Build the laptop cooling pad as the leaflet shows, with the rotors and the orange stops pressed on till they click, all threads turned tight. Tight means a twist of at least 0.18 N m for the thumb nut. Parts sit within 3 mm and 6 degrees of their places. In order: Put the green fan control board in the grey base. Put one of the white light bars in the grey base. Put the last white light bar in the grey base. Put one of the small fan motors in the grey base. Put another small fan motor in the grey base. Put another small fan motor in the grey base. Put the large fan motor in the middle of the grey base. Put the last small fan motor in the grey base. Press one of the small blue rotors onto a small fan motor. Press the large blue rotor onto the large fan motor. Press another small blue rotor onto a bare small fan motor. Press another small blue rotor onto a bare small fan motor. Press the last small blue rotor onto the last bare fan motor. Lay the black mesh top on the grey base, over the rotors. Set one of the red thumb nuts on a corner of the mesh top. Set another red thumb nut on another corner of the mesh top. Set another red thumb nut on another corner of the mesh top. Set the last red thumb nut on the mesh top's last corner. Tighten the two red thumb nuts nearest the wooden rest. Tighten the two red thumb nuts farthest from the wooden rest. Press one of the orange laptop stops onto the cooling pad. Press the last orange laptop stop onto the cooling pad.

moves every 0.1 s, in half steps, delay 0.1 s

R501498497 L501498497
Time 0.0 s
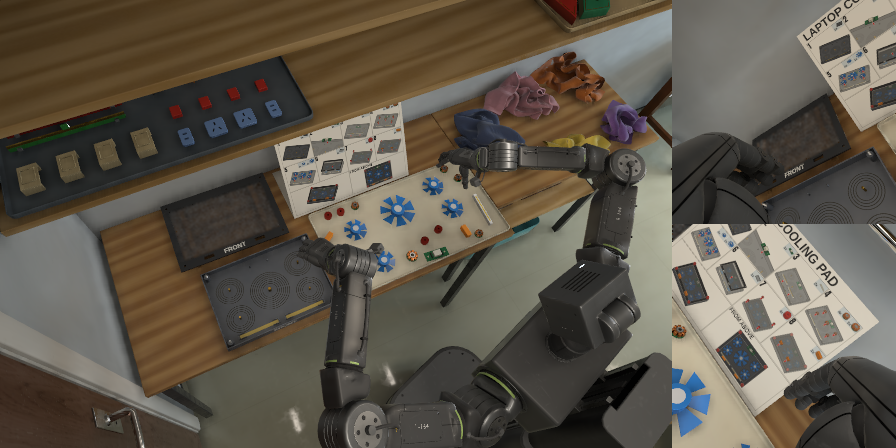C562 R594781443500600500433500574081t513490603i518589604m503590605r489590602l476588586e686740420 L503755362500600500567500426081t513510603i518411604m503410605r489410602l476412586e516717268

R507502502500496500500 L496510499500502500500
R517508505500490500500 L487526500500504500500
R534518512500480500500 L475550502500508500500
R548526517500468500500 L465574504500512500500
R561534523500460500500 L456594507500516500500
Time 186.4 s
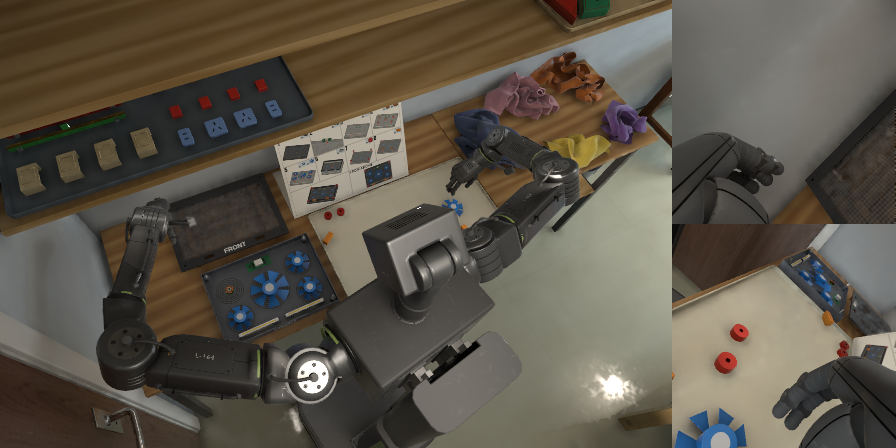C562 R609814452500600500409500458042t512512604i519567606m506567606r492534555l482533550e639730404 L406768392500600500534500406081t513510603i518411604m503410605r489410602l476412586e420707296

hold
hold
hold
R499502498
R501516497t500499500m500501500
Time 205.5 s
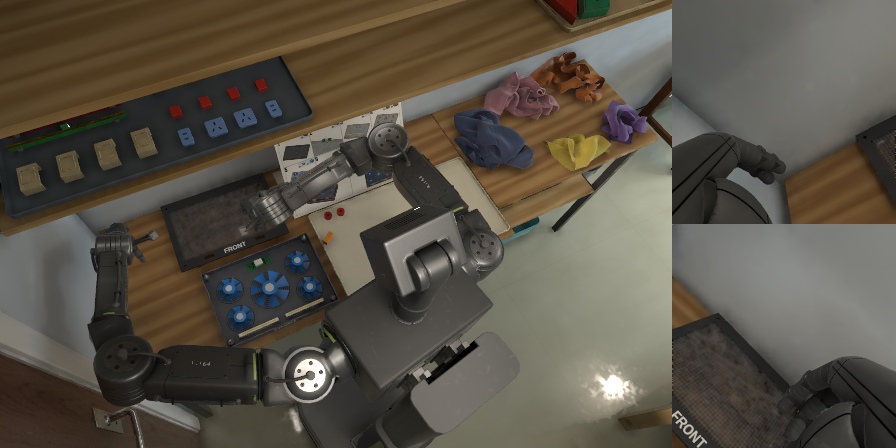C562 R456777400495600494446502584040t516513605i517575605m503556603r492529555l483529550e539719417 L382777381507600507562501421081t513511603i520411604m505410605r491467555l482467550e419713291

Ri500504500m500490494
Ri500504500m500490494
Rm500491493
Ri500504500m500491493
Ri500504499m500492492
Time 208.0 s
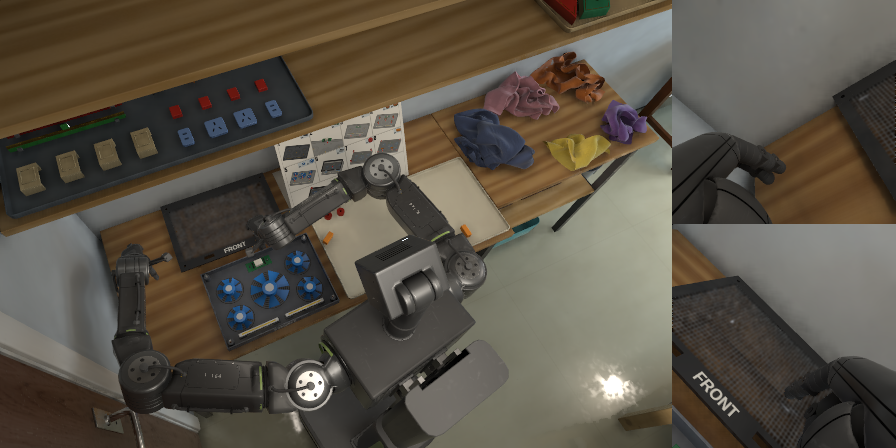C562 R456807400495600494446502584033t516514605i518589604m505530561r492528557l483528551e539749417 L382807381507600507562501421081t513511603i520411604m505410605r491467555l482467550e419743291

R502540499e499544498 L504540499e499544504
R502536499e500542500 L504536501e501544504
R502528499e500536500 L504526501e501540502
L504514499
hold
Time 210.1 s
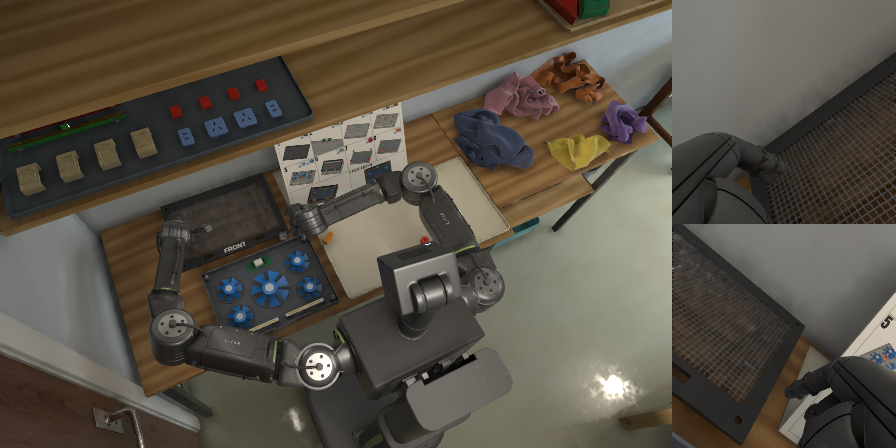C562 R479817417495600495461502592034t516514605i518590604m505530560r492528557l483528551e564759419 L403817411508600505547501412081t513511603i520411604m505410605r491467555l482467550e424754316

hold
hold
hold
R502500499 L499498498
R500504511e495492498 L485502495
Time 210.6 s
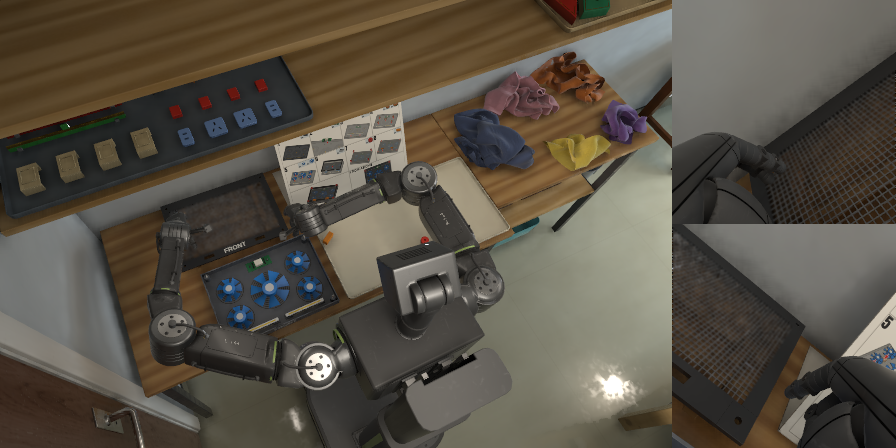C562 R480817417495600495461502592034t516514605i518590604m505530560r492528557l483528551e564759419 L403817411508600506547501412081t513511603i520411604m505410605r491467555l482467550e424754316

R496508525e497482497 L466506488
R491516541e489476493 L439514483
R489522553e489482493 L422522476
R490524550 L424526478
R492522539 L441524483
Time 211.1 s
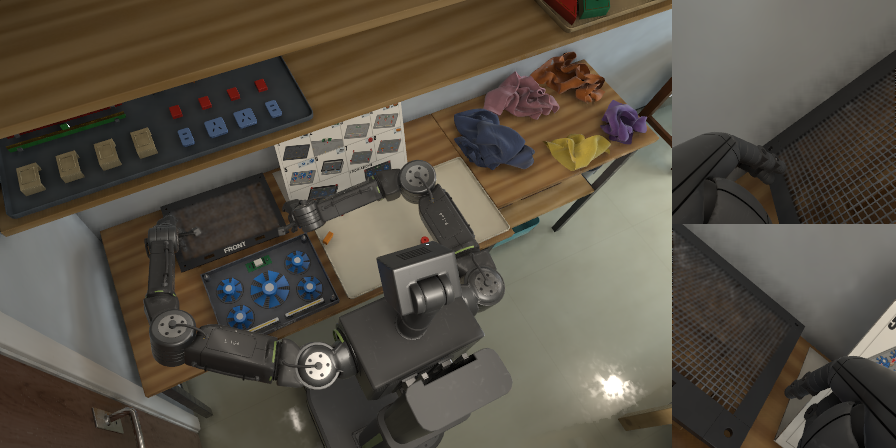C562 R478820423495600495461503592034t516514605i518590604m505530560r492528557l483528551e563756419 L395819409509599505547501412081t513511603i520411604m505410605r491467555l482467550e424756316

R497514522 L466516488
L485506495
hold
hold
hold
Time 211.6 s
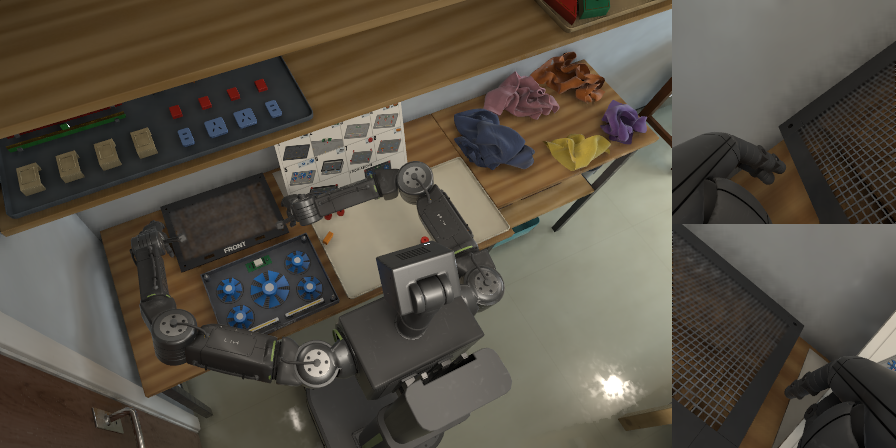C562 R477823428495600495461502592034t516514605i518590604m505530560r492528557l483528551e562757418 L386823406508600505547501412081t513511603i520411604m505410605r491467555l482467550e424759318

R500508500 L502506499
R497518499 L502516499
R497532499 L501528497500498500500
R497538499 L501536497
R498536501 L501536497
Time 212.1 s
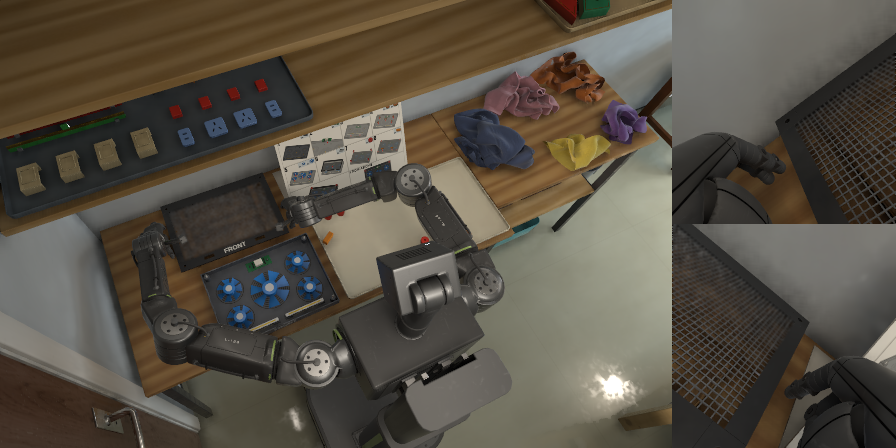C562 R476826428495600495461502592034t516514605i518590604m505530560r492528557l483528551e561759418 L386826406508600505548501412081t513511603i520411604m505410605r491467555l482467550e424760318

R500530500 L501530497
R494520496 L496518495500500500500
R487510492 L489508493
R476502487 L482500490
R469498483 L478498486
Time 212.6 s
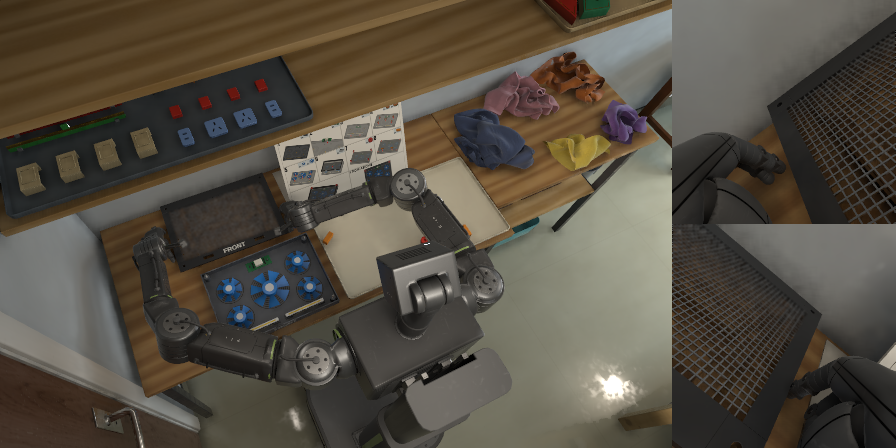C562 R474832428495600495461502592034t516514605i517590604m505530560r492528557l483528551e559763417 L384831406509599505548501412081t513511603i520411604m505410605r491467555l482467550e424764320

R469498483i501503498 L478498486
R475498488i502505498 L481498488
R487498498i503505498 L489496493
R496498512i503505498e499520498
R493498530i502504498e499532498
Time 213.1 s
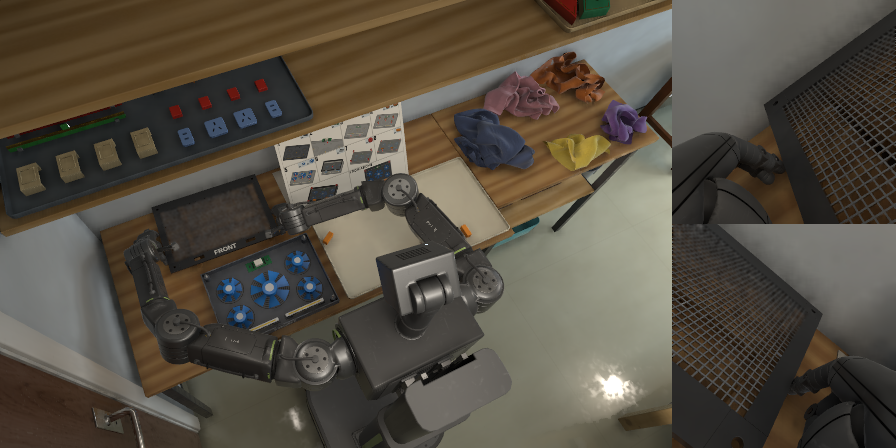C562 R469832426495600495461502592035t516514605i519594602m505530560r492528557l483528551e554765414 L380831404509599505548501412081t512511603i520411604m505410605r491467555l482467550e424765320

R488498544i500501499e494538494
R481498553i499498501e487540488
R478498552i498498501e483538483 Lt501500500
R477500538e476532479 L508498499
R479500520i499499500e478524478 L511498502
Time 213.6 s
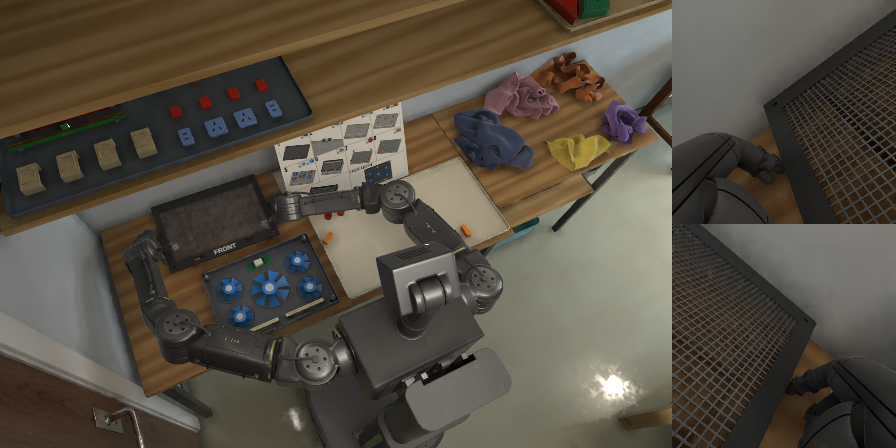C562 R465831436495600495461503592035t516514605i518592603m505530560r492528557l483528551e552772413 L380831404509599505548501412081t512511603i520411604m505410605r491467555l482467550e424766320

L511498502
R494498500 Lt502500500
Rt505501499i502497501
Rt507501499i503495502 Lt504500500
Rt507501500i504495502 Li502500500
Ri504495502
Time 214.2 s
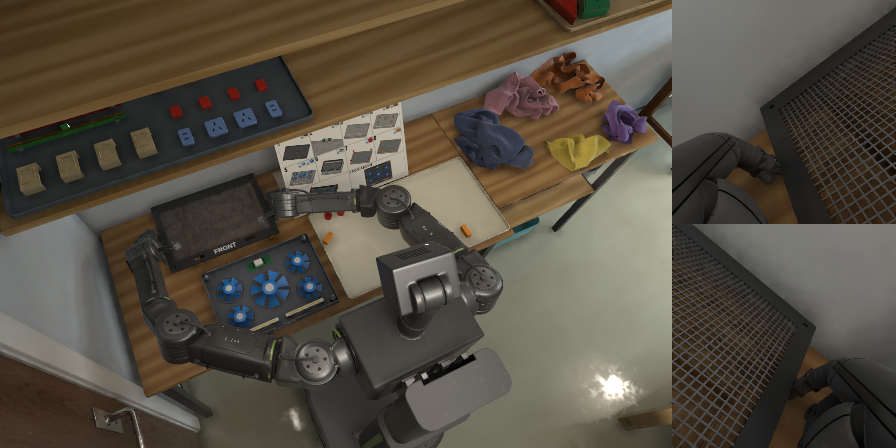C562 R463832438495600495461502592034t516513604i518588604m505530560r492528557l483528551e550774410 L381831404508600505548501412081t510510603i518411604m505410605r491467555l482467550e424765320

R500494494t506501500i503494502 L506492500t505500500i503500500
R498482494 L506480500t506501500
R501466491 L509464497i504500500
R510448482 L519448489t507501500
R524444466 L533444474e495464455
R545456446e538466529 L553456452t508500500i504500500e494466428
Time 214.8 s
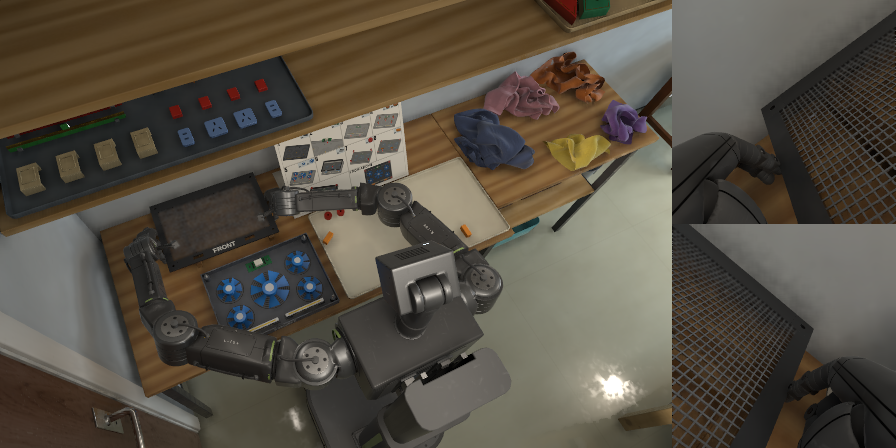C562 R463828437495600495461502592033t516511604i519585605m505530560r492528557l483528551e551772412 L381827403508600505548500412081t511511603i519411604m505410605r491467555l482467550e424763317

R557474427e545454531 L567474432e496476408
R568488417498498501500e542444530 L578488420t509500499
R571494412 L581494417t509499500
R573498413497496499500e530428513 L584496418501500497500t508498500i504501500
R573498413e520418504 L584498418499498498500t506497501i504502500
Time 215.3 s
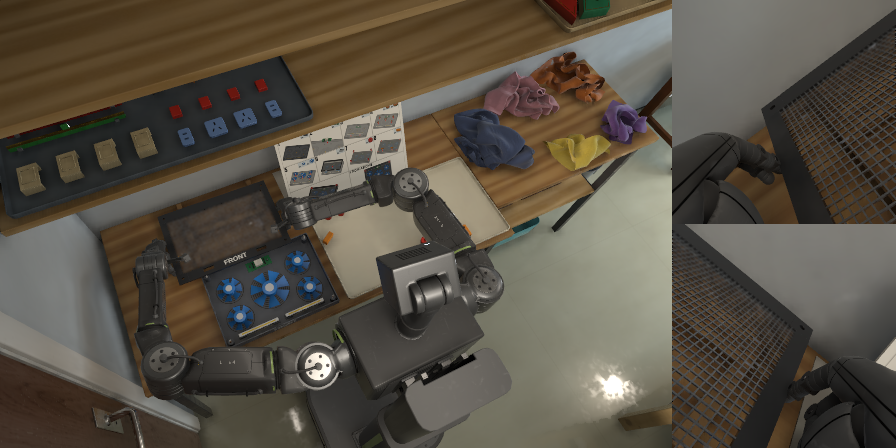C562 R474822424494600496461501592033t516511604i518585606m505530560r492528557l483528551e561763418 L392822389508600505548501412081t512510602i519411604m505410605r491467555l482467550e423759297

R573498413e509414495 L584498418i504503501
R573498413i500509497e506430492 L583496416t505497500i504506502
R573498413t507502500i500511496e502436489 L582496418i503507502
R574500415t509502499i501512495e497442484 L582498418t505498500
R574498415t512501499i503511495e490438478 L581498417t503498501i504507502
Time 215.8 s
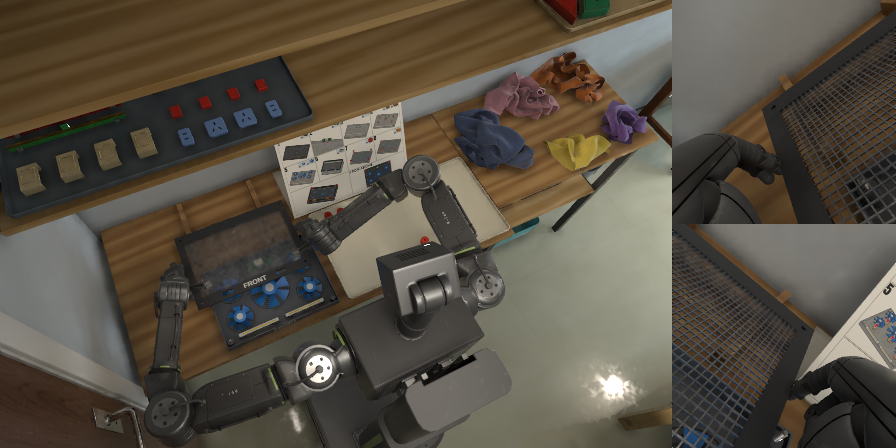C562 R489822406494600496460501592035t515512604i516591603m505530560r492528557l483528551e564748418 L408822371508600506550501413081t511509602i519413605m505410605r491467555l482467550e428766275

R572498415t514501499i505506497e481434469 L581498417t504498501
R568502421i506501500e476444468 L577500422499500498500i504506502
R559508433499500498500e476466474 L568508434i504506501
R542516451 L551516452
R525520470t506503500 L535520473t504498500
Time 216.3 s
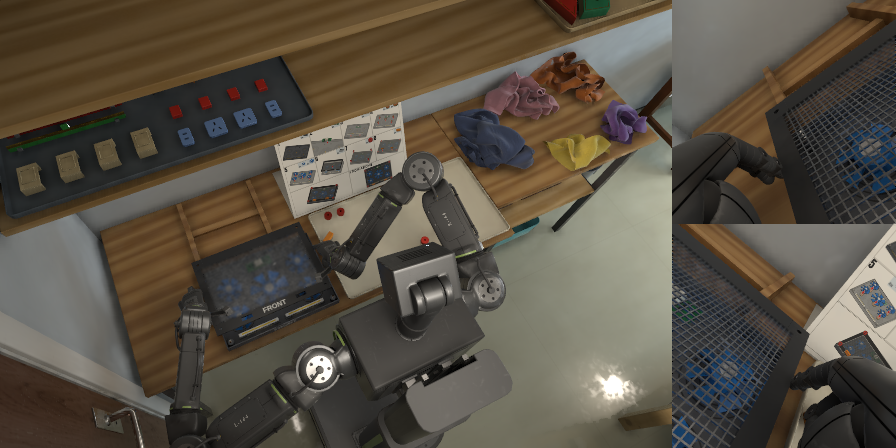C562 R504823389494600496459502591040t517511604i519597601m505530560r492528557l483528551e562736413 L423822354508600506551501414081t511508603i519416606m505410605r491467555l482467550e440774257

R511516483t507503499 L521516488t505498500i505505501
Lt506499500i505506501
Rt510501499 Lt502499500
Rt511500499i503498501 Lt505500501i505507502
Rt512500499 Lt505500500i505507502
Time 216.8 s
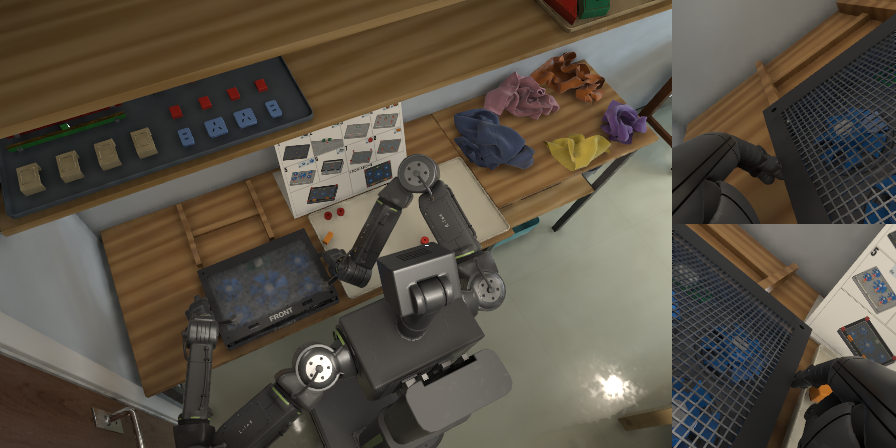C562 R507825386495600496459502591039t517512604i520599600m505530560r492528557l483528551e560737413 L426825351508600506551501414081t511507602i519417605m505410605r491467555l482467550e443775253

Lt504500500
Lt506499500i505507501
Lt504499500
Lt506499500
Lt505499500i505505501
Lt506499501
Lt504499501
Lt505499501i506506501
R502498495501500502500e490496491 L513498500503504501500t505499500
R507498491503500503500e487488488 L516498498505504502500t506499500
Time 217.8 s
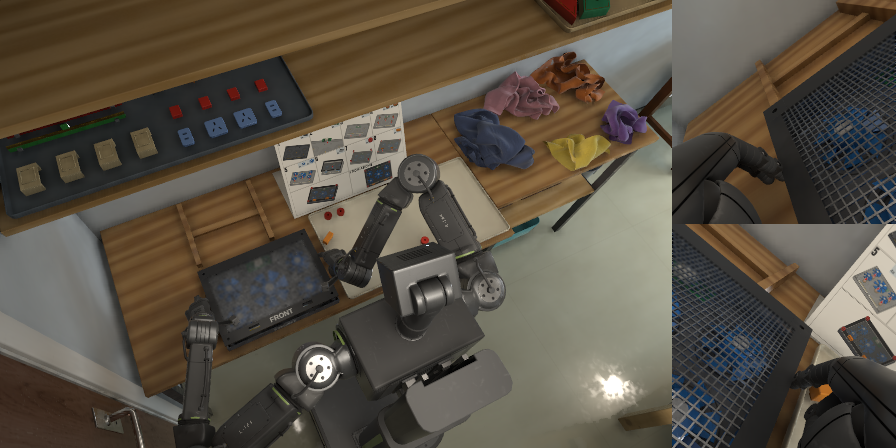C562 R508826386495600495459502591040t517511604i520598600m505530560r492528557l483528551e560737413 L426825350508600505551501414081t511507603i519418606m505410605r491467555l482467550e443775253

R507498491505502502500e481488483 L516498498507504502500
R504498492 Lt501499500i506505501
Lt504499500
hold
Lt504499500i505505501
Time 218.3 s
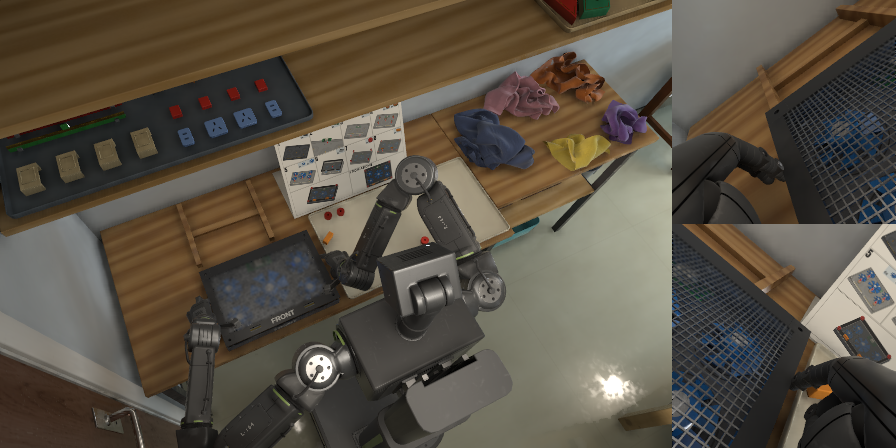C562 R509826385494600498460499591041t517510604i519597601m505530560r492528557l483528551e558735411 L427825350507599508550504414080t511508602i519419606m505410605r491467555l482467550e445776252

Lt505499500
Lt504499501
Lt501499501i506504501
hold
Lt505499500i506503500
Lt506500500i506503500
Li506502500
Lt504500500
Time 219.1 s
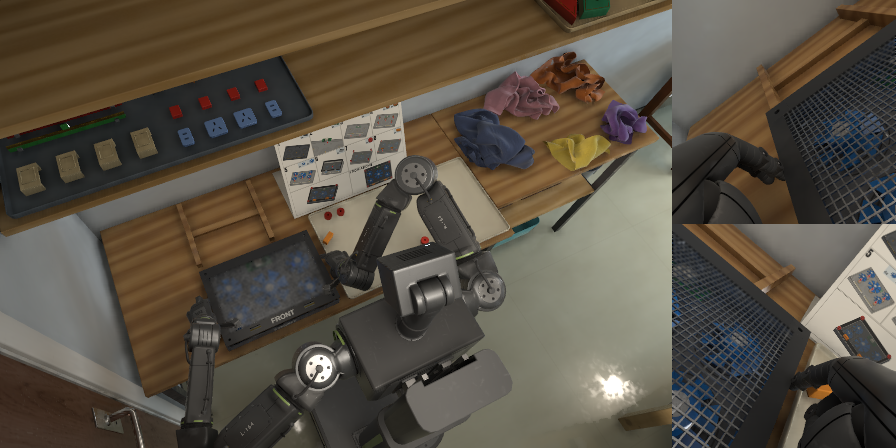C562 R509826385494600498460499591041t517510604i519597601m505530560r492528557l483528551e558735411 L427825350507599508550504414080t511507603i519418606m505410605r491467555l482467550e445776252

Lt505500500
R497496499 L508498504
R497498499500500500500 L508500504
R497500499 L508502504t503500500i506503501
R496502499 L508502504t504500500
R496502499 L508502504t505500500i505505501
R497502499 L510502503i505504500
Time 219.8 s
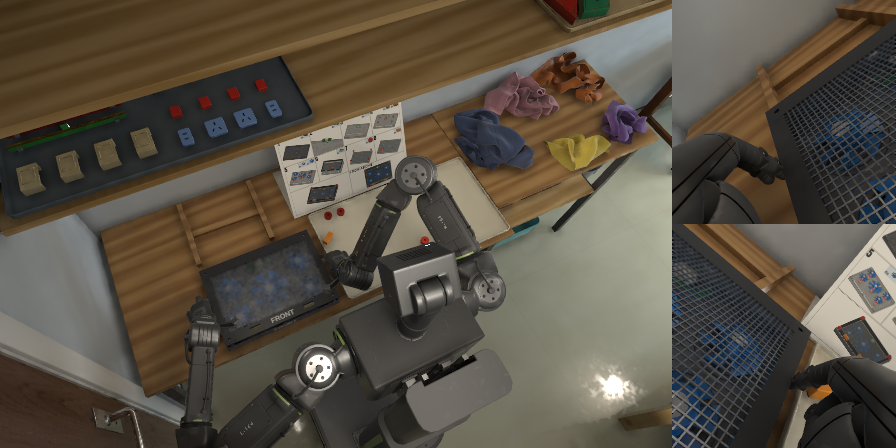C562 R509826385494600498459499591041t518510604i519597601m505530560r492528557l483528551e558736411 L426826350507599508550504414080t511507603i520417606m505410605r491467555l482467550e444776252

R501500496 L513500502t504500500i506503500
R500500494 L513500500t505500500i505503501
R499500492 L512498498t504500500i505505501
R495500493 L508498499i505505501
R494500496e497514503 L507498502t505500500i506503500
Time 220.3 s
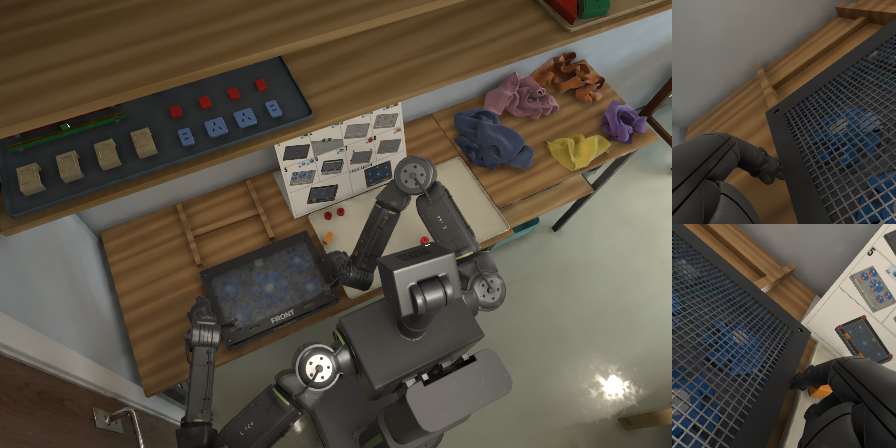C562 R509826385494600498459499591041t517510604i519597601m505530560r492528557l483528551e557736411 L427826350507599508550504414080t511507603i519418606m505410605r491467555l482467550e445776252

R495500498e503512509 L508500504t504500500i506504501
R497502499 L510502505t505500500
R500504500 L512506504t503500500i505505501
R499508498 L511510502t506500500i506503500
R499510498 L509512501t505500500
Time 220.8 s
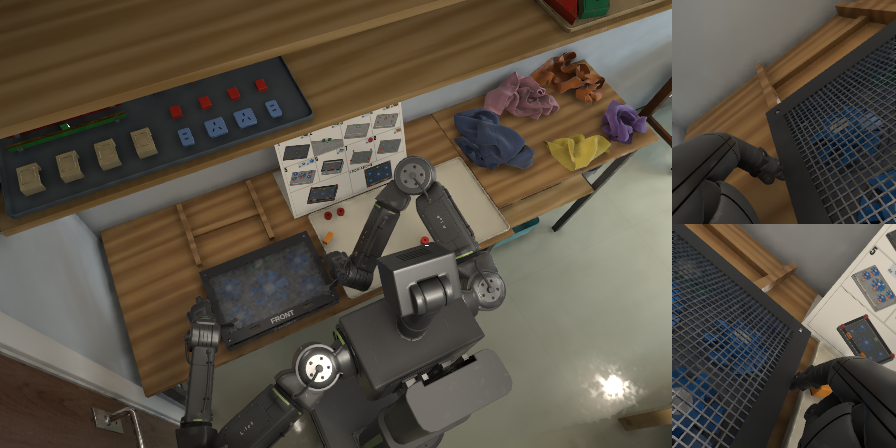C562 R509827385494600498459500591041t517510604i519597601m505530560r492528557l483528551e558738412 L427827350507599508550504414080t511507603i519418606m505410605r491467555l482467550e444776252

R499510498 L506510500
R502510499 L506508500t504500500
R504512501t504503500 L504508499t505500501
R508512504 L497508497t503500500i505504501
R513512506 L492508494t503500500
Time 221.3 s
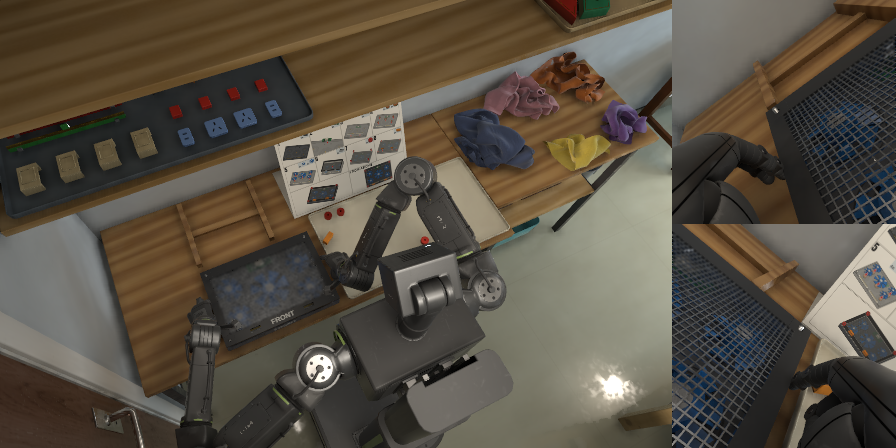C562 R509828385494600497459500591041t519510604i520597601m505530560r492528557l483528551e558739412 L426829350507599508550503413081t512507603i520418606m505410605r491467555l482467550e444775253

Rt501502500 L494508494t503499500i503504501
R510510503t500502500i501499501 Lt501499501i502505501
Rt499502500 Lt496502501i499505501
Lt496503500i497507501
Rt499502500 Lt499503500
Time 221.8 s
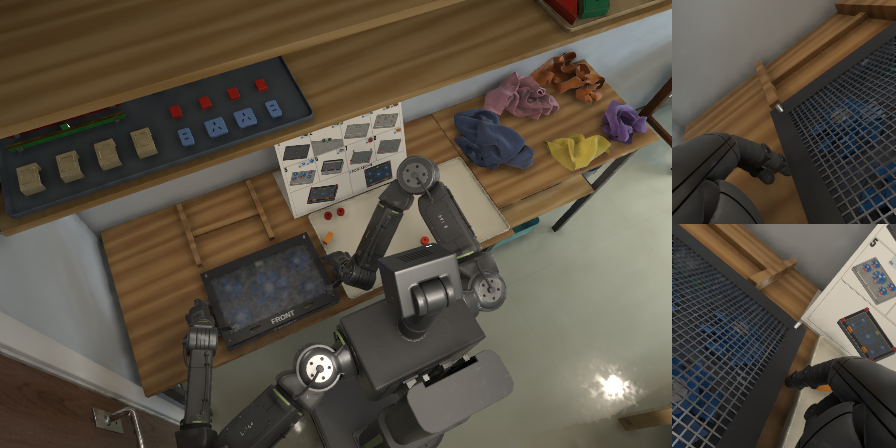C562 R510829385494600497459501591040t523510603i523596601m505530560r492528557l483528551e559740413 L425829349507599510549505413081t514508603i525418606m505410605r491467555l482467550e445775252

Rt500502500 Lt500502500i496507502
Li498499501
Rt501502500 Li498490498
R501510504500500500500 L500498500497500499500i499488497
R498518507494500500500 L497500503491500499500
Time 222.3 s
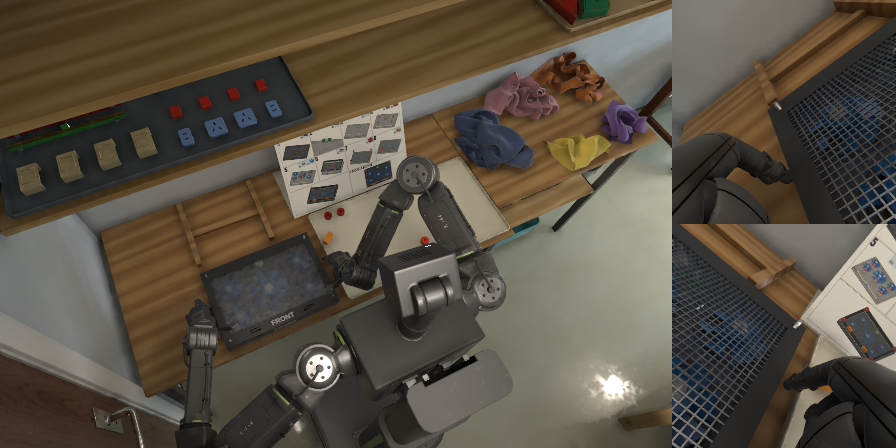C562 R510829385494600497459501591040t524510602i522594602m505530560r492528557l483528551e559740413 L425830349507599509549504413081t512511603i521420607m505410605r491467555l482467550e444775252

R495520510491500499500t501503500 L498498505487498498500i500494498
R494514508493500498500 L498494507
R493508505 L502490506
R489506500t501504500 L506492506
R489506498 L511496507
